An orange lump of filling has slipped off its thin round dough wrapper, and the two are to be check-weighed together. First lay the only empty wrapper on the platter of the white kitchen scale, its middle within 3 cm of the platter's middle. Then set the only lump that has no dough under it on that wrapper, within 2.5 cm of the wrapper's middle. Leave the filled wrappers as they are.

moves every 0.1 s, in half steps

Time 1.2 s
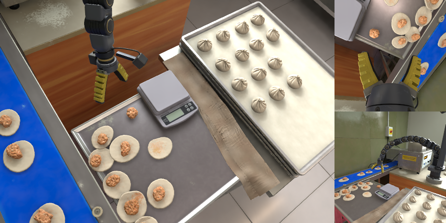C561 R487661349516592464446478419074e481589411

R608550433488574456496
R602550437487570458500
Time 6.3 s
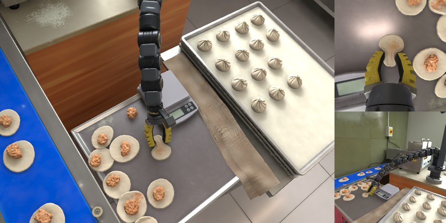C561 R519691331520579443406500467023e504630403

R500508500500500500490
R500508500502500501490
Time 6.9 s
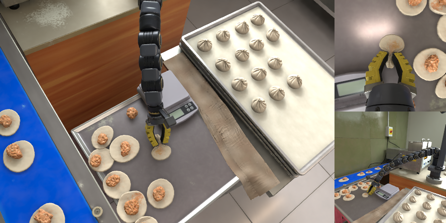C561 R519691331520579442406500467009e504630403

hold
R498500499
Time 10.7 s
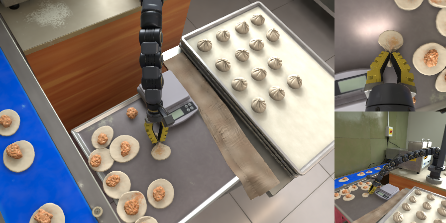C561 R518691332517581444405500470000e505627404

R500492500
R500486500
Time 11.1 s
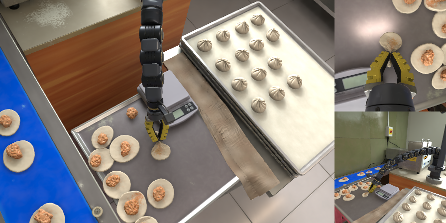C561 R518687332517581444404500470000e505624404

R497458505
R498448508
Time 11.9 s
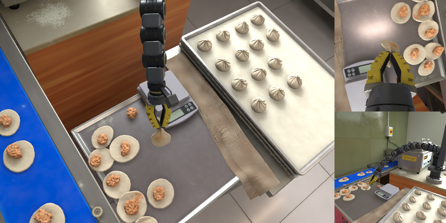C561 R517671335517581444405500470000e505605405

hold
hold
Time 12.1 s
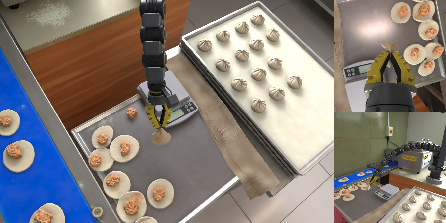C561 R517670335517581444405500470000e505605405

R500486512504498500500
R500472528508496502500
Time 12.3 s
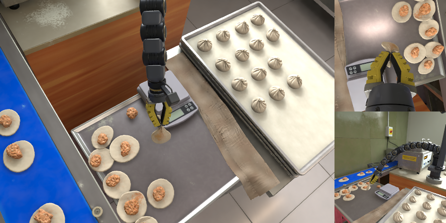C561 R517668336518582445405500469000e505604406

R502458548511494504500
R510458566518492506500
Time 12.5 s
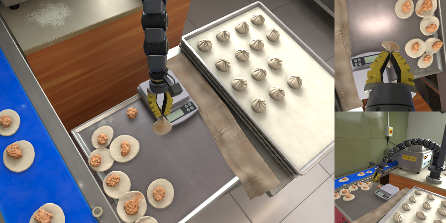C561 R518663342517585450406500467000e505597408

R527466576521486508500
R541488581526482511500
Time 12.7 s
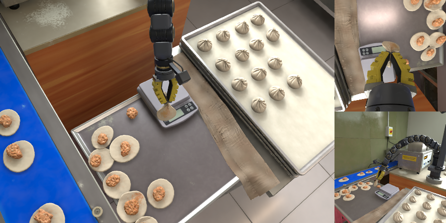C561 R521661351517589458408500461000e506589411

R535512578525486512500
R519524567520490509500
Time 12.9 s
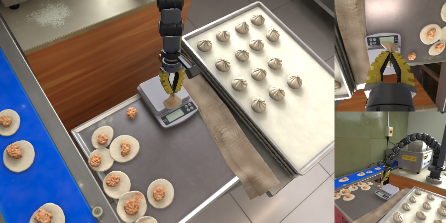C561 R525662359515593467410499457000e510585414

R500538556515494506500
R484550547511498504500
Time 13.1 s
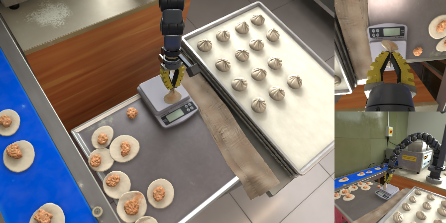C561 R524667365514595472410500455000e511586415

R478552542510500503500
R478552542509500505500
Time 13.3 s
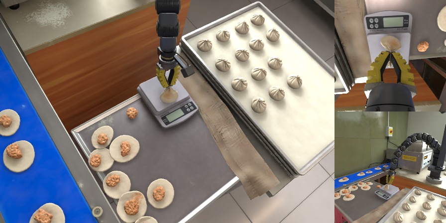C561 R522673370512596476410500455000e510588415

R481546537507500504500
R484540532507500504500
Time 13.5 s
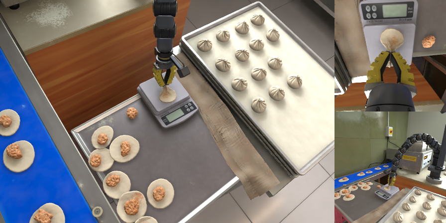C561 R520677374511597478410500455000e509590415

R487532527
R489522519500500500514
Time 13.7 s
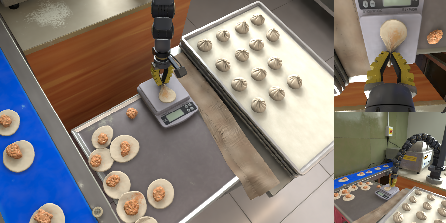C561 R518681377510597479411500455000e509591415

R495510509
R498502503500500500523
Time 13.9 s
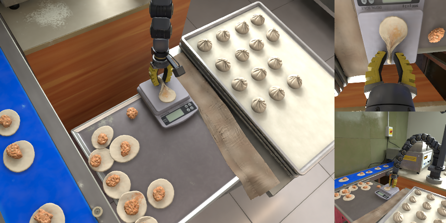C561 R518681377511597479410500456022e508592416

R501498503
R499498502
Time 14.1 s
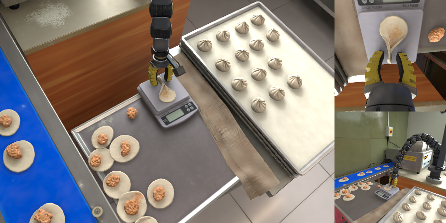C561 R518681377511597479410500455029e508592416

hold
hold
R498484503
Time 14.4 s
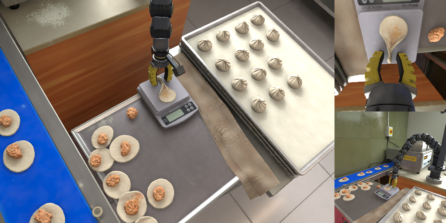C561 R518681377511597479410500455029e508591416

R493470500502502501505
R476470477502504501500
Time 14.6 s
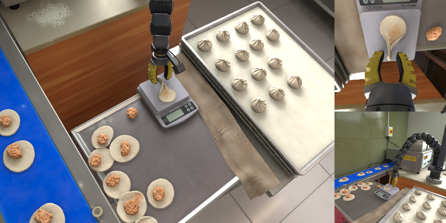C561 R517678378510597479410500456029e508589417

R459478451502508501511
R448490430504512500500
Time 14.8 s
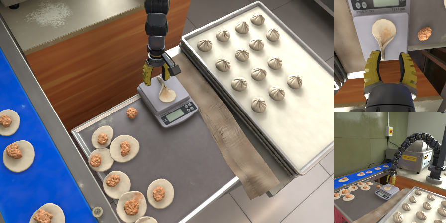C561 R513675373509598480409500458042e505589415

R445502424506514501504
R447506425505512503500
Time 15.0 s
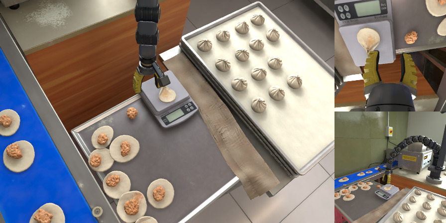C561 R507675364508598482407501463048e500593410

R453504433503510502500
R462502450502508501500
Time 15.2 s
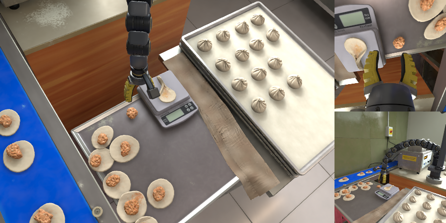C561 R501676357506598484406500467048e497600406

R475502467500506500500
R487502483499504502500
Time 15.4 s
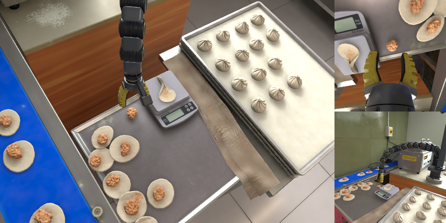C561 R498676353506599484405501469048e495604405

hold
hold
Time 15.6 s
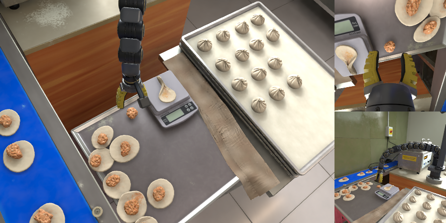C561 R498676352505598483405500470048e495604404

hold
hold
R502518501
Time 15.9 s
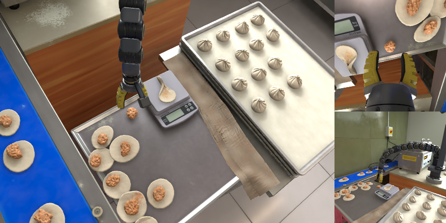C561 R498676352505598483405500470048e495604404

R502536501501500498500
R502552501
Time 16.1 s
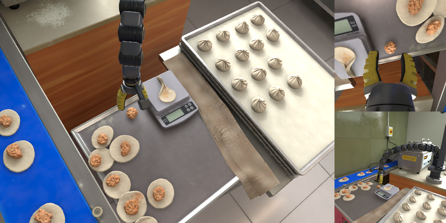C561 R498680352505598483405500470048e495607404

R500560500
R500552500
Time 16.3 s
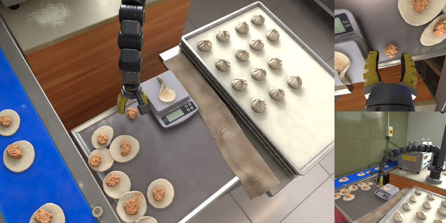C561 R498687353506599484405501470048e495613403

R501536498500500500497
R501518498
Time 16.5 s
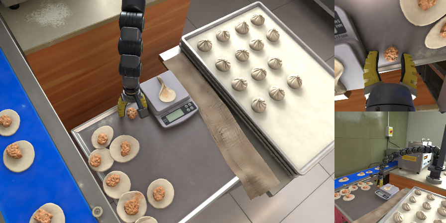C561 R498691353506599484405501470047e495617403

R500506500499500502487
R502504501
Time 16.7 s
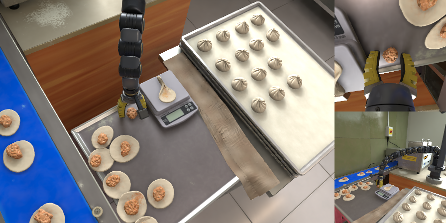C561 R498691353505599484405500470039e495617403

R502504501501500498490
R500504500501500498490
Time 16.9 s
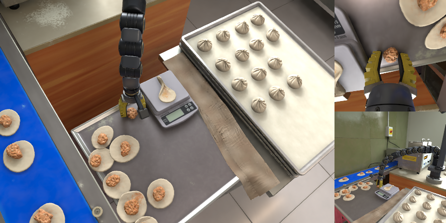C561 R498691352505599484405500470032e495617403

R503504502500500500494
hold
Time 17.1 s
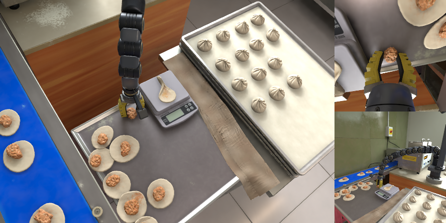C561 R498691352505599483404500470029e495617403

hold
hold
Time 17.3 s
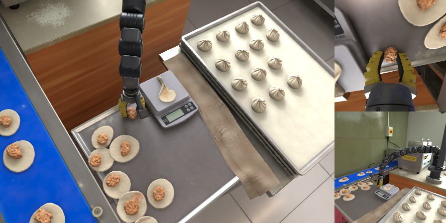C561 R498691352505599483404499470028e495616403

R503502502501498498497
R503490502
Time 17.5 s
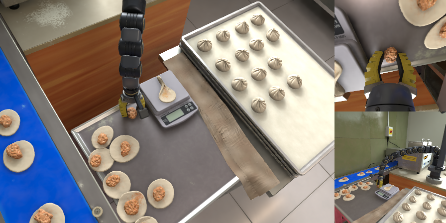C561 R498691353505599484405500470028e495616403

R502472501
R499448497
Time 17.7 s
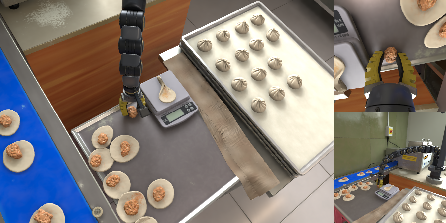C561 R498688353505599484405500470027e495614403

R500438500
R500446500
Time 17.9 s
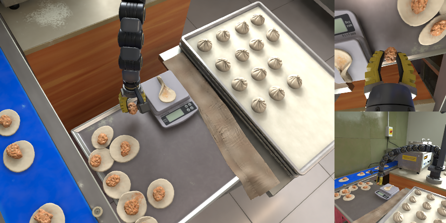C561 R498681353505598484405500470027e495608404

R500464500
R501484503
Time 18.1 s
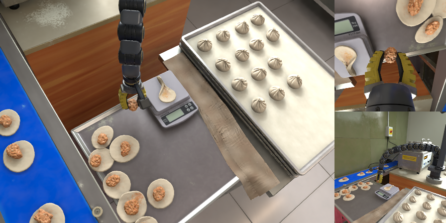C561 R498677352505598483405500470027e495605404

hold
hold
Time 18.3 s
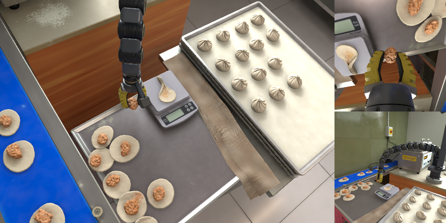C561 R498676353505599484405500470027e495604404

hold
R514500508500498500500
R530500520500496500500
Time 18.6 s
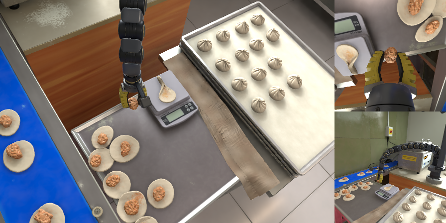C561 R499677353506599484405500469027e495604405

R552496530500492500500
R566496541500490500500
